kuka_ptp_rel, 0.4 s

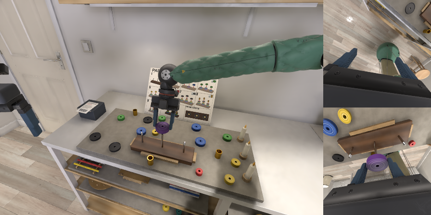R joints 109 32 -113 109 -54 74 -95, 641 -25 171, -37 13 -92, -34 -94 0, 58. L joints 124 81 -98 140 -67 102 -119, 447 364 327, 0 0 -100, 0 -100 0, 110. Torso joints 607. Camera 149 1 586, 83 -3 -55, -4 -100 0

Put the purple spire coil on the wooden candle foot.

R: PTP_REL {A1 -0.39, A2 -0.04, A3 -0.16, A4 0.17, A5 -0.47, A6 -0.40, A7 0.15}
R: GRIP(48.6)
L: PTP_REL {A1 0.04, A2 0.11, A3 0.03, A4 0.07, A5 0.02, A6 0.03, A7 -0.02}
